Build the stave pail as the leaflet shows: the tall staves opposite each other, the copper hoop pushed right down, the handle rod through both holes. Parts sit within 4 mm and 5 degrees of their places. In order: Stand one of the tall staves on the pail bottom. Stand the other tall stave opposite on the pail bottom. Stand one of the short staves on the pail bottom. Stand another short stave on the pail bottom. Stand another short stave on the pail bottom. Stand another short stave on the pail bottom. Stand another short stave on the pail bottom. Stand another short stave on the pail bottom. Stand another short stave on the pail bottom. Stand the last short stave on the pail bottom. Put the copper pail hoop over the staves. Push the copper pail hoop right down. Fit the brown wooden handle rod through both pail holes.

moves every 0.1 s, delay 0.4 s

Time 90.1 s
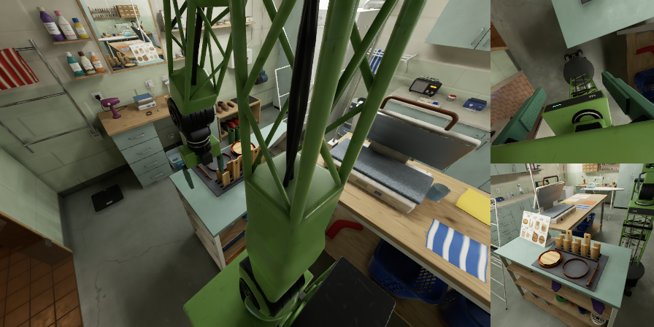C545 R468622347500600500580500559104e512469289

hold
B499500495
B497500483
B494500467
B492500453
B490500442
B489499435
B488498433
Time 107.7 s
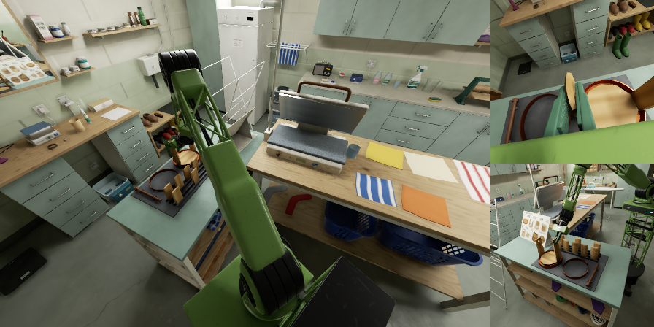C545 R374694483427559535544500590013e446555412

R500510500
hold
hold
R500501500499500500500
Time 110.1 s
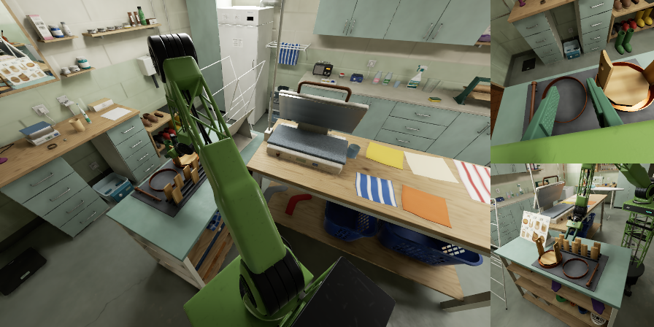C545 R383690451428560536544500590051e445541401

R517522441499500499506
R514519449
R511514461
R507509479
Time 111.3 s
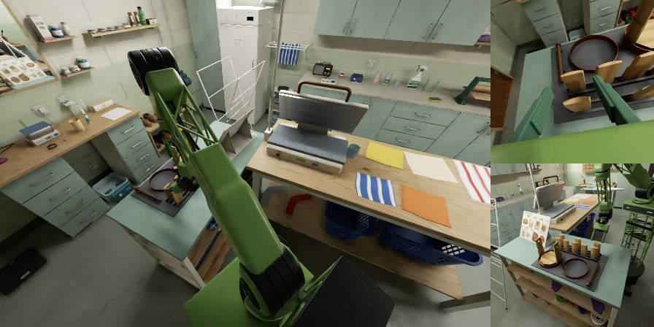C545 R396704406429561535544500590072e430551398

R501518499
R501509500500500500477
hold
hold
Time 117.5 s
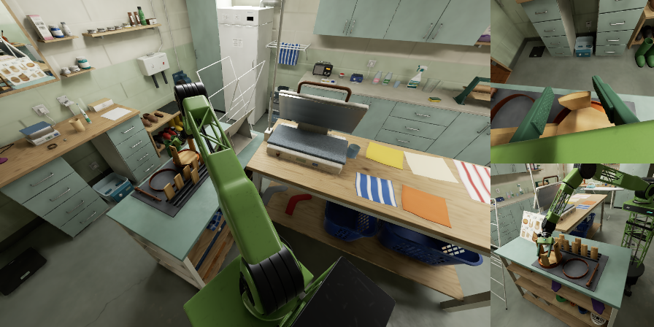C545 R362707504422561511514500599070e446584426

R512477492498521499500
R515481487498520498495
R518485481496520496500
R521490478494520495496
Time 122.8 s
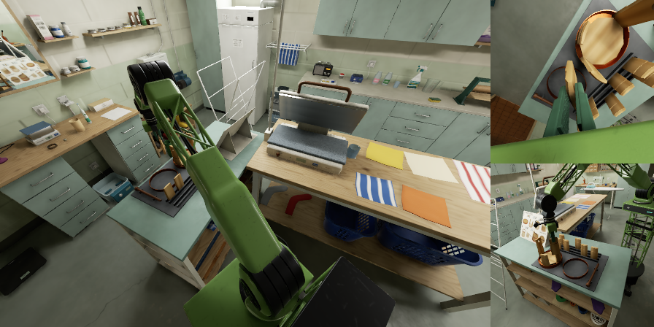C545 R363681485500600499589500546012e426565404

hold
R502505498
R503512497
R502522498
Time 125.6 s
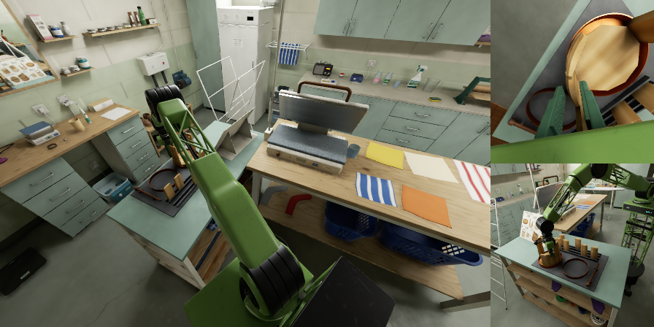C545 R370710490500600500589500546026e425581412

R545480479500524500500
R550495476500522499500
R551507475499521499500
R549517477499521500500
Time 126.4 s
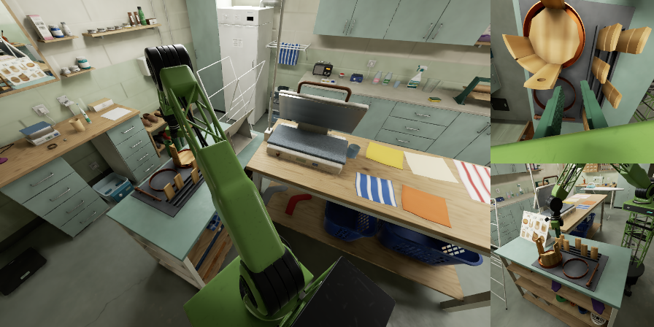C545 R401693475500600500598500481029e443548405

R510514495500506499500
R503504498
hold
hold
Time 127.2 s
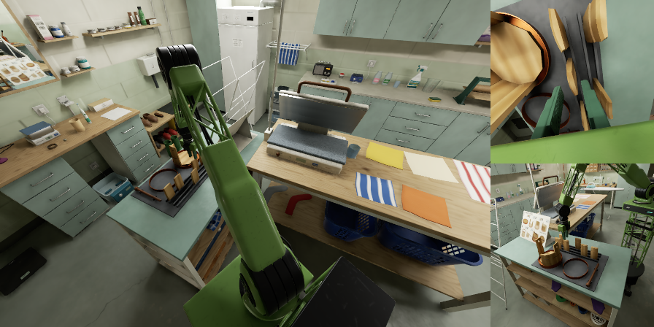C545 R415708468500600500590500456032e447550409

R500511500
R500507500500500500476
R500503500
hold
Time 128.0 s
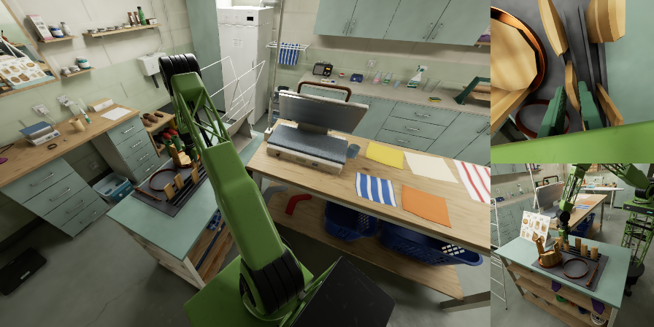C545 R415718468500600500590500456013e445558413

R500483500
R497471503500502500500
R486474521500513500500
R472486543500524500500
R464494553500529500500
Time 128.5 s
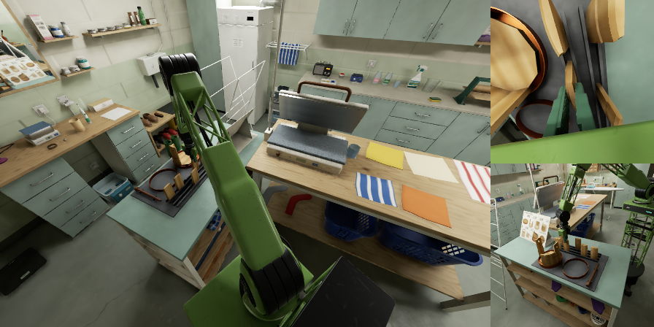C545 R415715468500600500590500456012e446555411

R461495552500530500500
R460495550501529501500
R460499549501528501500
R464500544501526500500
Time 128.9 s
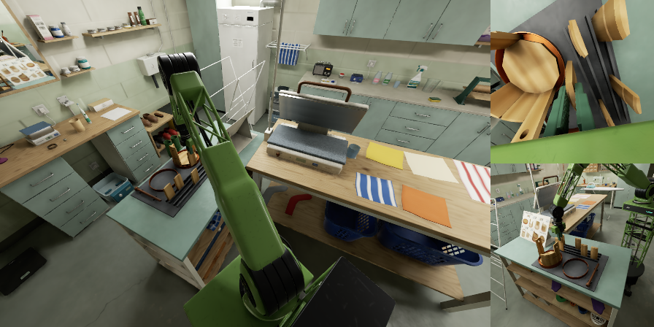C545 R405707483501600499572499431012e444561413

R468501539501523500500
R475502538501519501500
R491504537501512501500
R504505532501505500500
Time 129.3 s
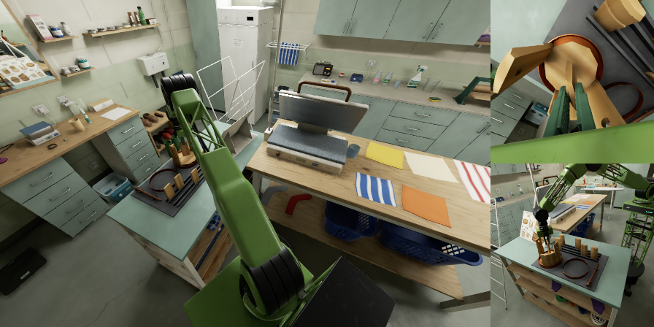C545 R388706505501600499536499407012e437581420

R506503517
hold
hold
hold
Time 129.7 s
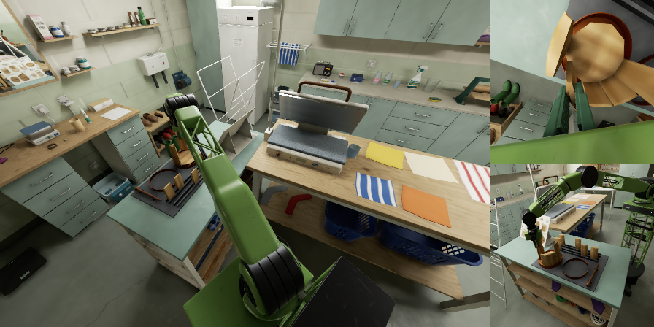C545 R383707520500600499517499402012e435601426

hold
R503505501500501501500
R506510501
R505514501
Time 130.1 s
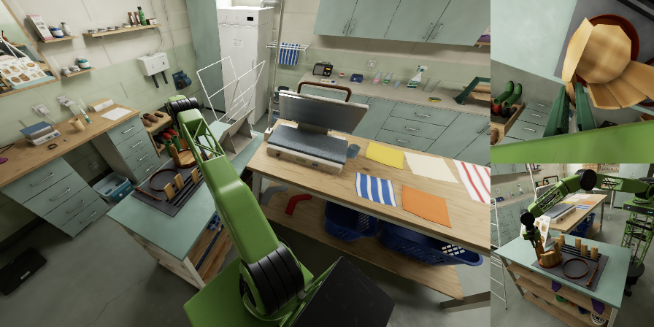C545 R383707521500600500517500402012e436602427

R501516500
R500518500
R500516501
R500509500
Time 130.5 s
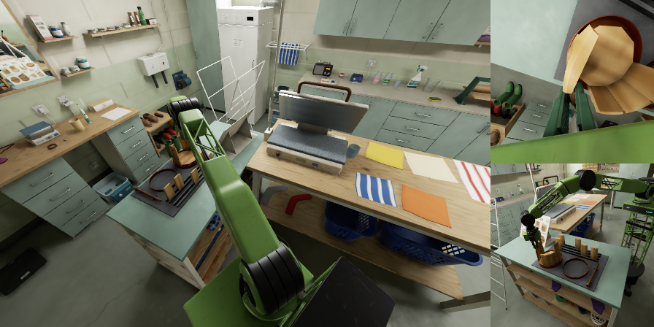C545 R385711522500600500517500401012e437603428

hold
R500501500
hold
R500501500500500500514
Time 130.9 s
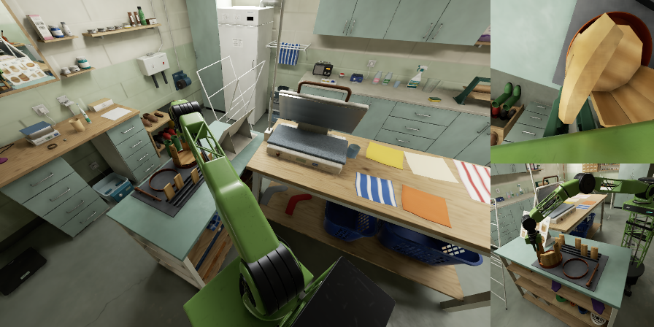C545 R385717522500600500517500401012e436608428

hold
hold
hold
R500497500
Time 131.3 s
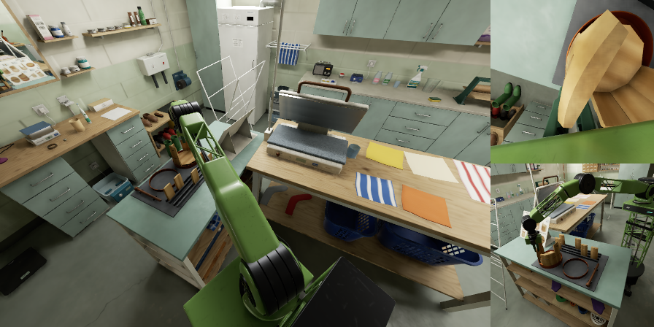C545 R385717522500600500517500401016e436608429

R500484500
R501472499
R504477493504496502500
R507490487508491504500
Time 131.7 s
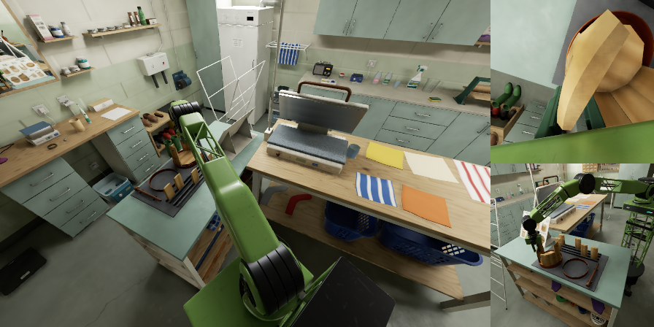C545 R385717521500600500517500401026e436607428

R509494483510489504503
R510495481512488505500
R510496479515486505500
R512495478516486505500
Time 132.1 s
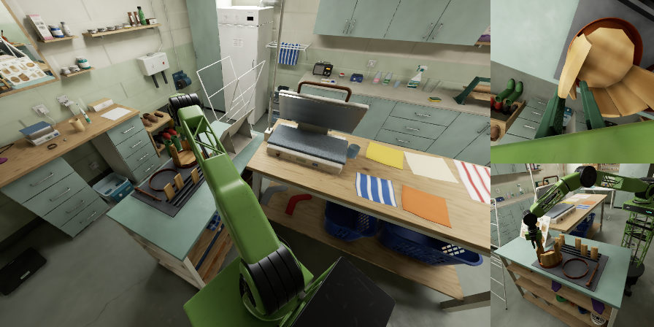C545 R387709519496600506523507403026e438591425

R512496477517486505500
R513498476518488505500
R513498474517494506500
R513497475515498506503
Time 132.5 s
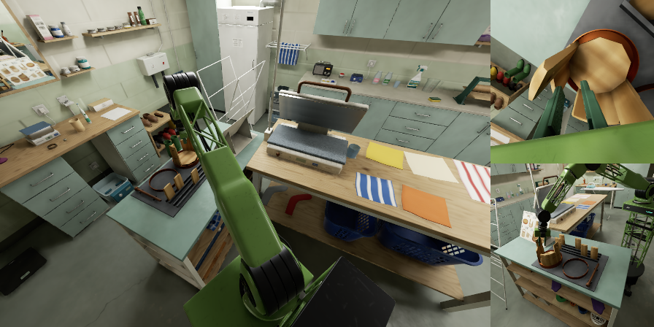C545 R391707510486596526541530414029e442569418

R512498481512497502500
R511499487509496496500
R511500490508495493500
R510500490508495493500
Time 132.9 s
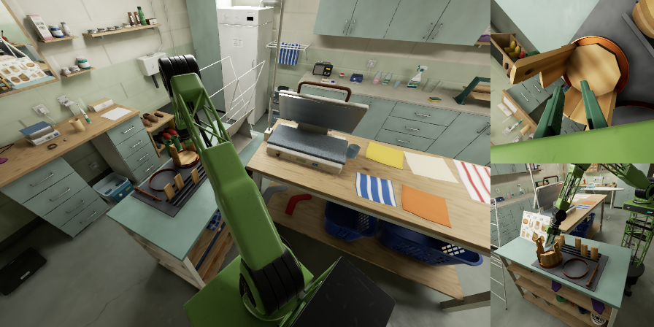C545 R397706498474584547546554430030e445556412

R512499492508496492500
R516500495508497488500
R520500497509497486500
R520500497509497485500
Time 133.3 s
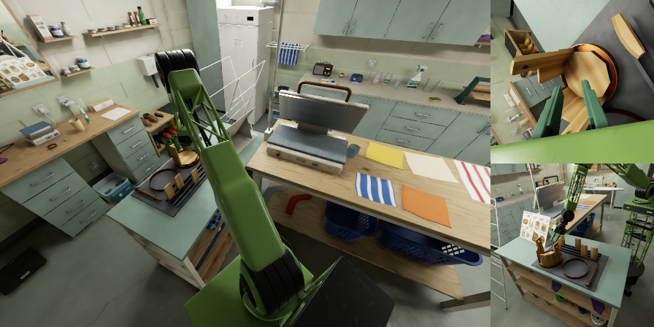C545 R402705493477579557556559441032e444553409

R520500498508498484500
R519500500508499481500
R519500501507499479500
R518500501506500479500
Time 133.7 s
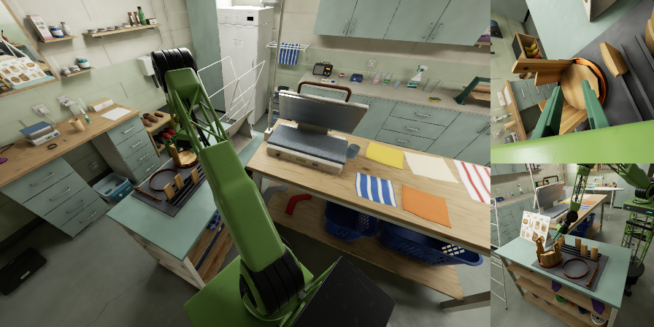C545 R410705491488574566570553452032e442553407

R518499502505501477500
R518499503502502475500
R517500502500503474500
R514499502500503477500
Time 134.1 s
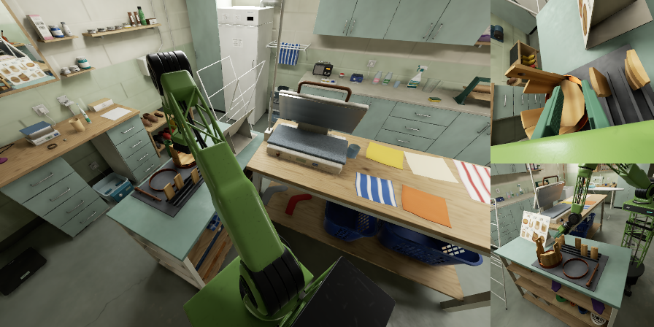C545 R419705491508567573584535458032e437555407

R507499501501502487500
R502500501
hold
hold
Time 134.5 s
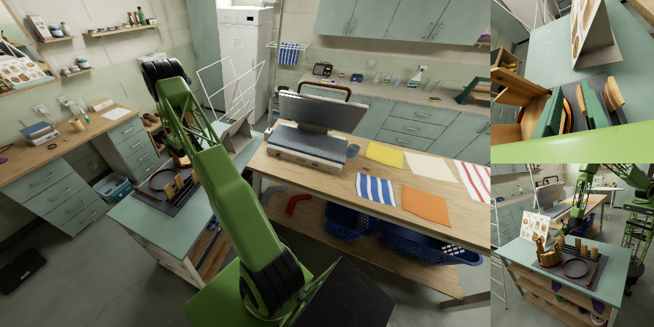C545 R426704492534559573590502456032e431561406

hold
R500516500
R500531500
R499526501
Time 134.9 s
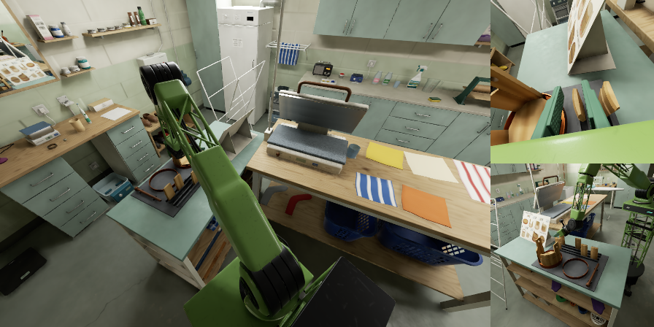C545 R427704492537557574590500456032e430563406

R499510501500500500476
R500501500
hold
hold
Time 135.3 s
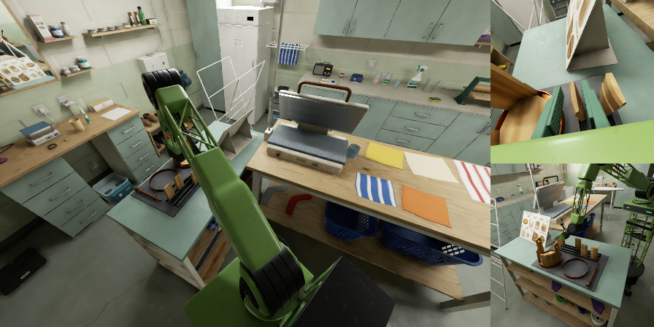C545 R427714492537557574590500456032e429570409

hold
hold
R500498500500500500495
R500483499
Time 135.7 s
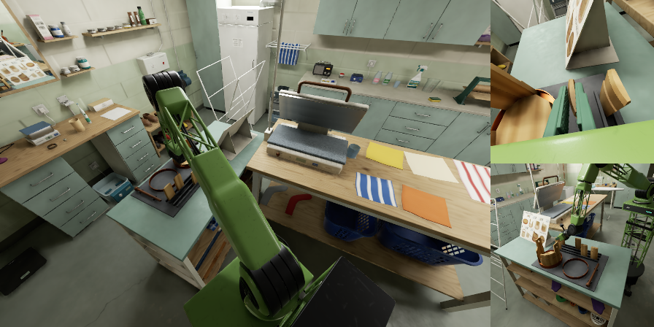C545 R427714492537557574590500456012e428571410

R498468501
R488459506500503501500
R477458512500506500500
R469459517500507499500
R466461519500508500500
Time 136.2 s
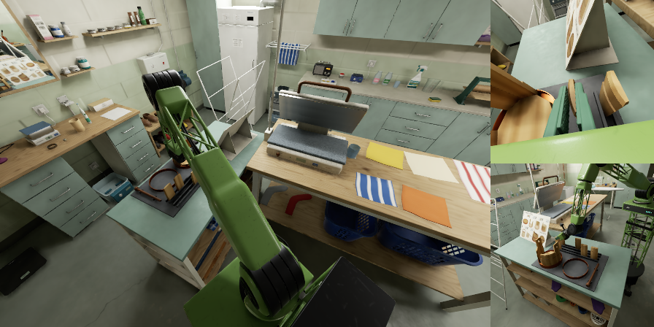C545 R427709492537557574590500456012e430565407

R463466521500508500500
R459471522500507500500
R456478524501507500500
R455485526501507500500
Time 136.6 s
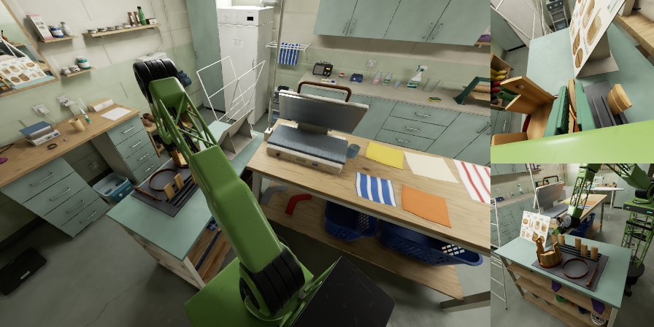C545 R416691498543557570585500448012e427558401

R454493525501507500500
R457497524501506500500
R463499521501505500500
R471501517501504500500
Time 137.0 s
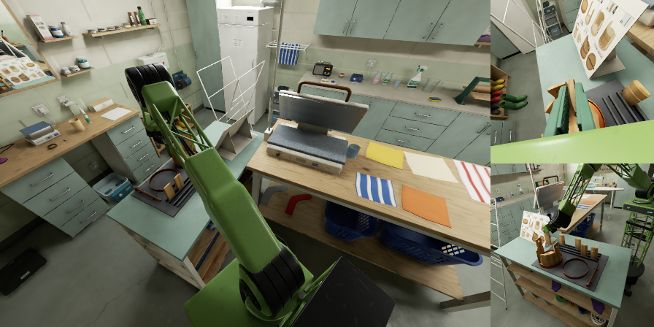C545 R397679508551557564578500438012e418568401

R483501510
hold
R501499500
hold
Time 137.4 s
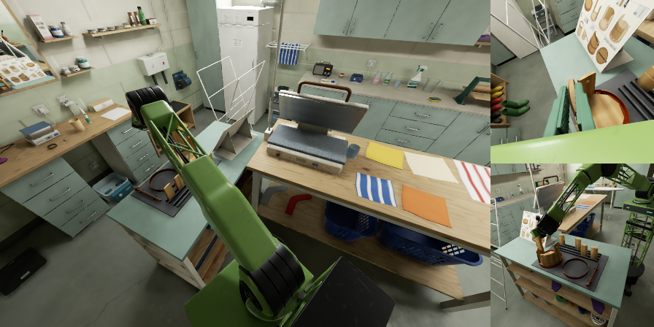C545 R380677518557558559572500431012e410589404

hold
hold
R500514500
R500530501
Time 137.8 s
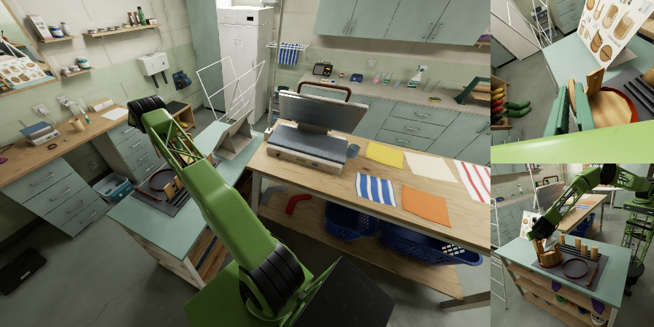C545 R377677520557557559572500430012e409591404

R500543501
R501547500
R501546499500500500500
R500540499
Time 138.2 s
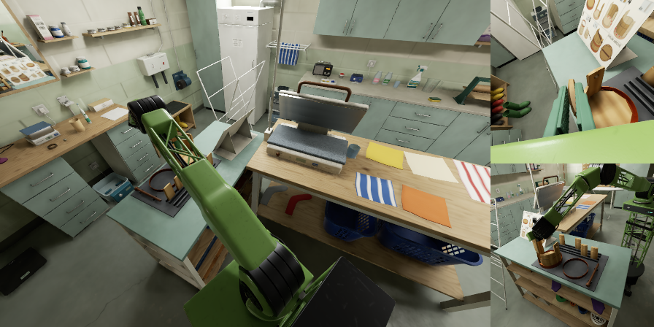C545 R377682520557557559571500430012e408595405

R500529499
R500521500
R500517500
R500516500
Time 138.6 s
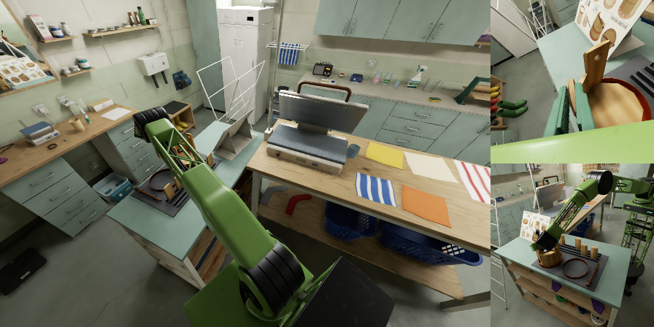C545 R377702520558557559571500430012e406609407

R500510500
hold
hold
hold
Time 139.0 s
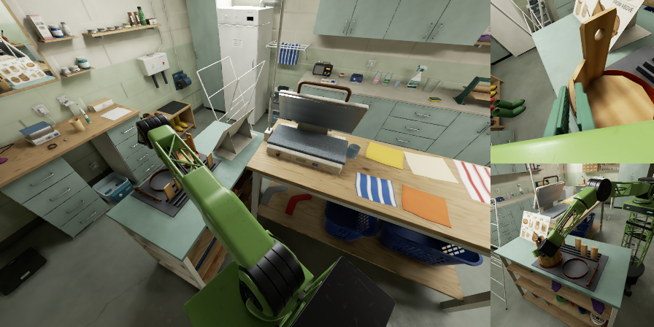C545 R377712520558557559571500430012e405615408

R500501500500500500514
hold
hold
hold
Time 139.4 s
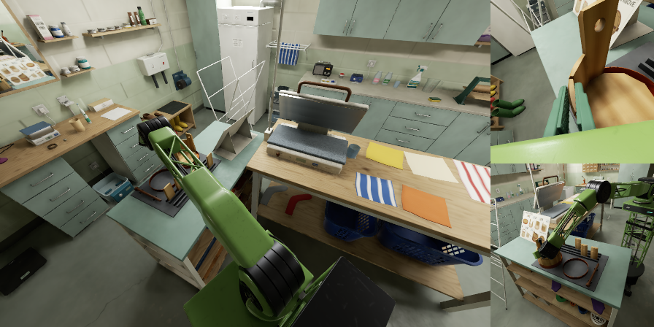C545 R377713520557557559571500430012e405616409

R500491500
R500477500
R504468494499499500500
R511469483499497500500
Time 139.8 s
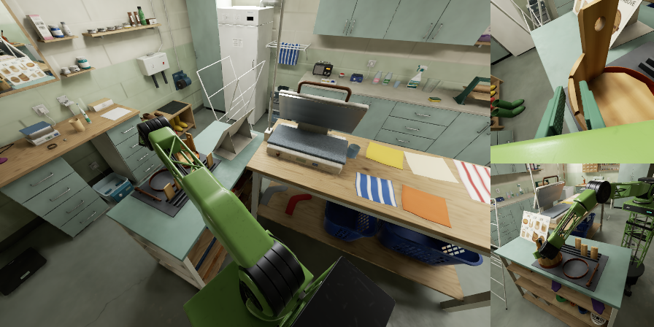C545 R377713520557557559571500430026e405616409

R516471475500496500503
R521476468500495501500
R526483463499494501500
R530490458499494500500
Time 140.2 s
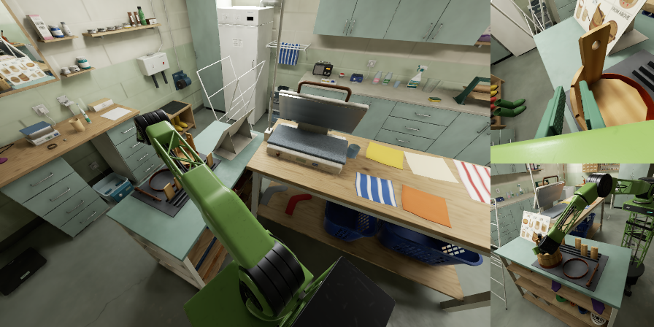C545 R379702516556557560573500432026e407601406

R533497453499494500500
R535504450498494500500
R536507449498494500500
R536510449499494500503
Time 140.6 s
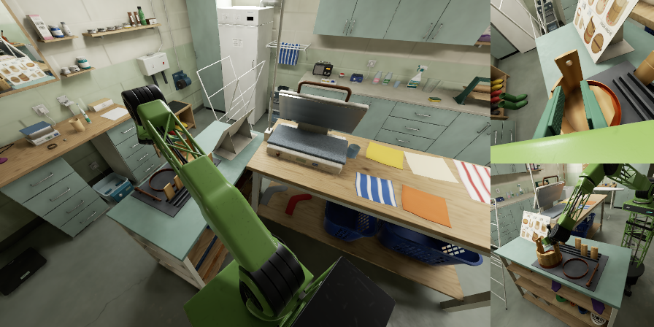C545 R390694500550557565579501439029e412574399

R536510449499494500500
R536510449499494500500
R534512448499495500500
R527513450499496500500
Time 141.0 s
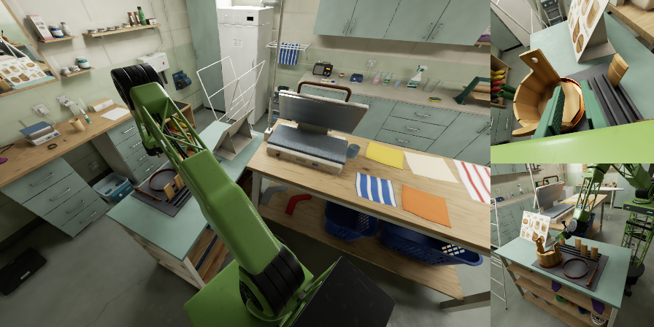C545 R406696478542558569585500448029e416558392

R516515457499498500500
R507514470
R502509486
hold
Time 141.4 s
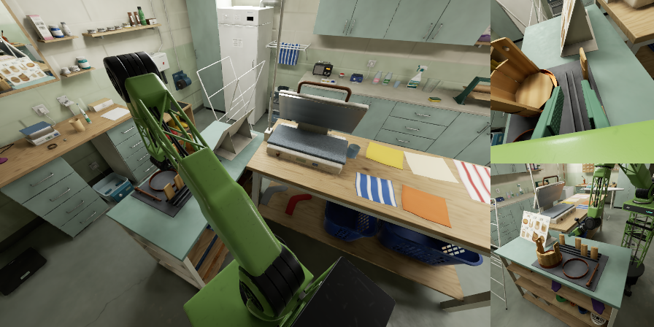C545 R420701455536559572590500456032e417551388

hold
hold
hold
R499509500
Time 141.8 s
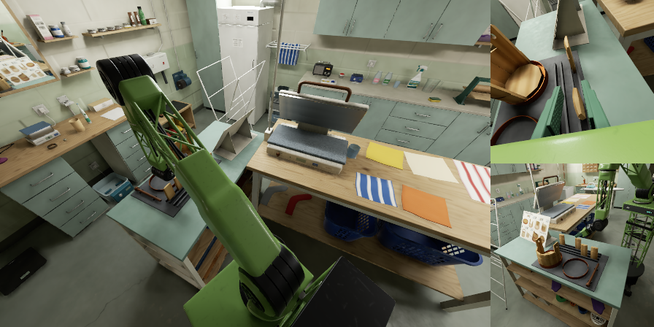C545 R422704447536559572590500456032e414553386

R499518500
R499521501
R500518500
R500512500
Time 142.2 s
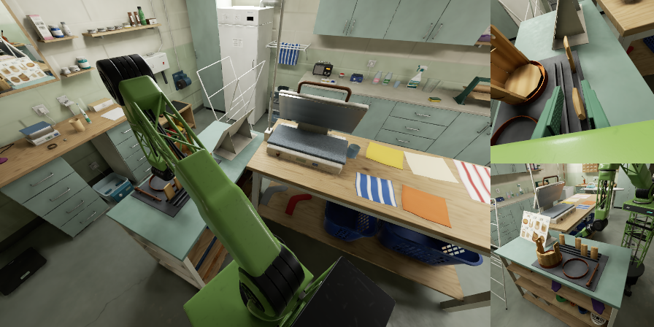C545 R422706447536559572590500456032e413554387

R500507500500500500476
hold
hold
hold
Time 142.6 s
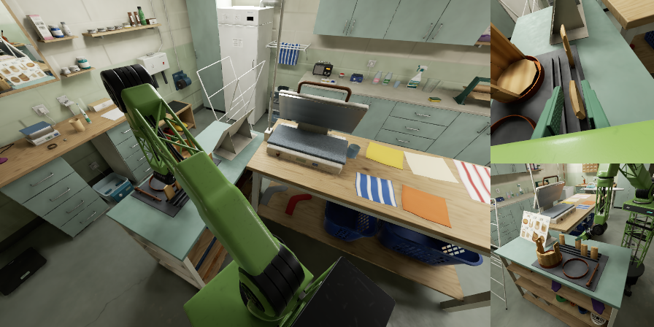C545 R422713447536559572590500455032e411561389

hold
hold
R500497500500500500495
R500484500
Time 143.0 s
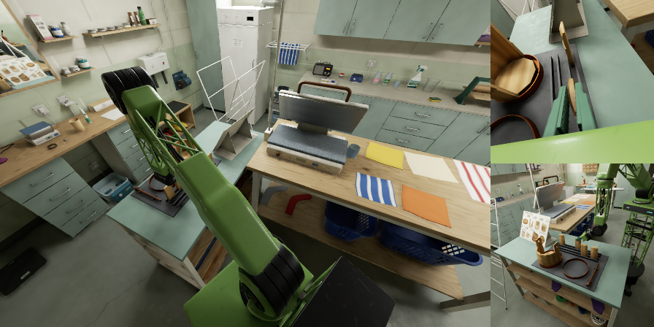C545 R422714447536559572590500455012e410562390

R499471501500498500500
R493476507500488500500
R487489515500478500500
R483497519500473500500
R483497518500472501500
R483497517500472501500
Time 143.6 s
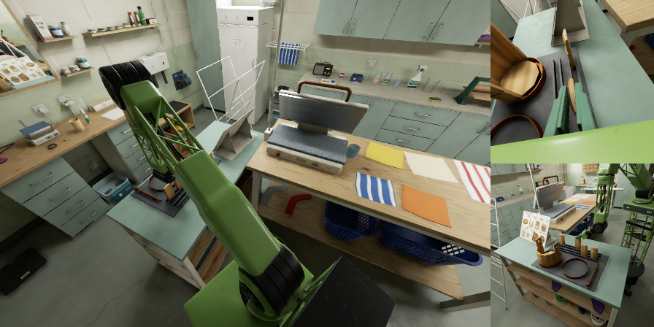C545 R421706448533559573591500459012e415554388

R484498517500473500500
R483498516500473500500
R483498514500472501500
R484499514499472501500
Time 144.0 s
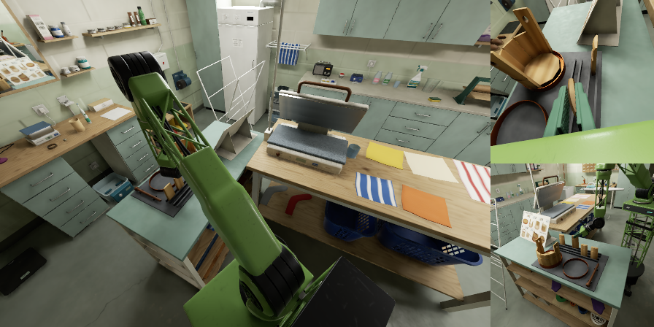C545 R414704455502559580600500497012e424551394

R484499514499473501500
R485499512500473501500
R486500511500474500500
R487500511500475500500
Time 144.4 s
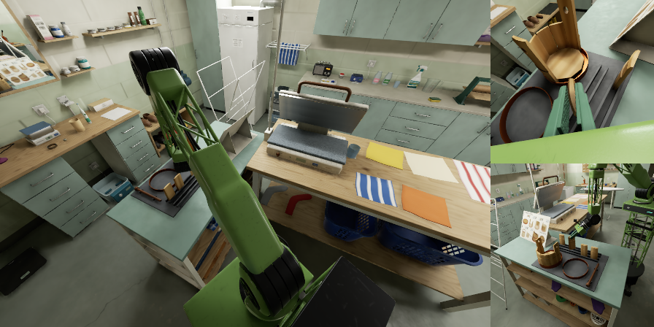C545 R407703462470560575593499537012e436550402

R487500510500475501500
R488500509499476501500
R489500509499477500500
R490500509500478500500
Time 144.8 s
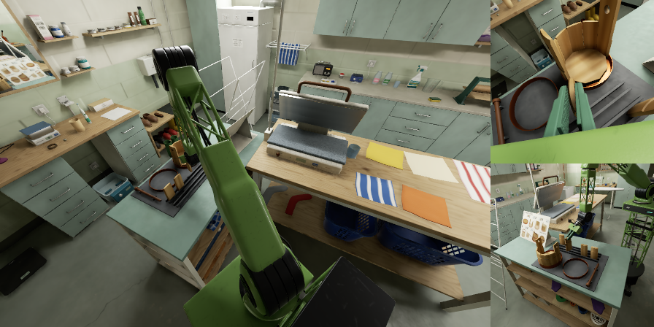C545 R400702467444560558572499570012e448552410

R491500509500478501500
R491501508500478501500
R491501508500478500500
R491501508500477500500
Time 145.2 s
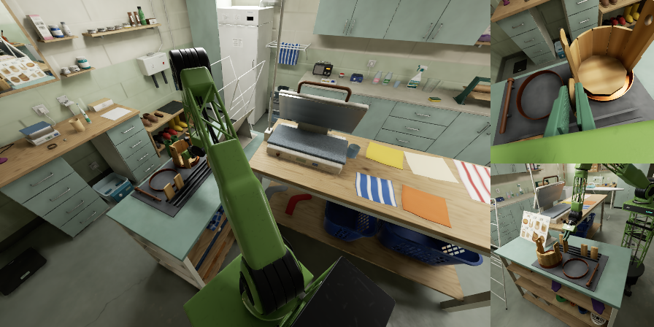C545 R395702471428560534543500590012e457555417

R491501508500476500500
R493501509500477500500
R496500506500485500500
hold
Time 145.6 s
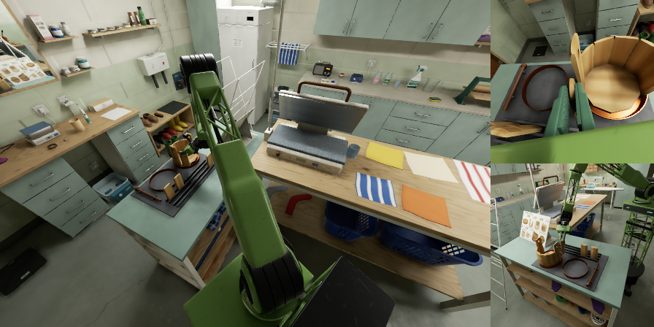C545 R391702475420560508510500599012e461562423

hold
R500500500
hold
R497505500
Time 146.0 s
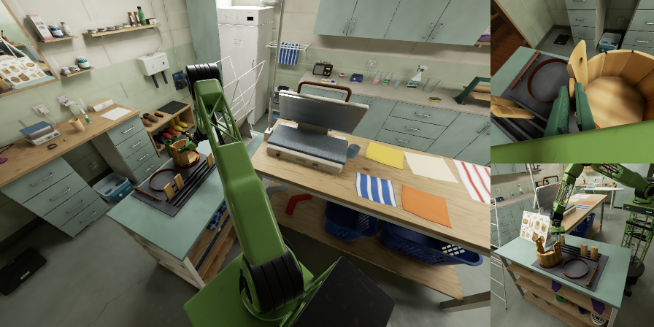C545 R388703477421560486483500599012e461569426

R495510500
R496515501
R499517501
R500518500
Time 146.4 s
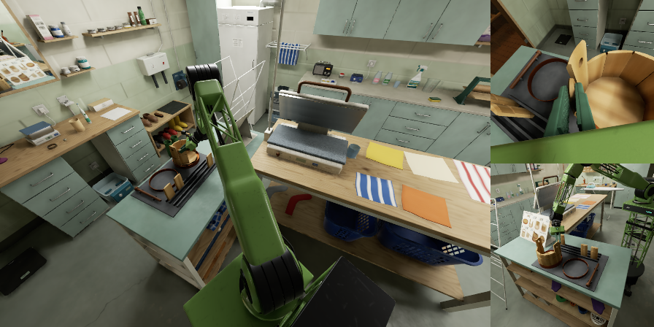C545 R388703478421560487483500599012e461569426

R500517500
R500511500
hold
R500501500500500500500
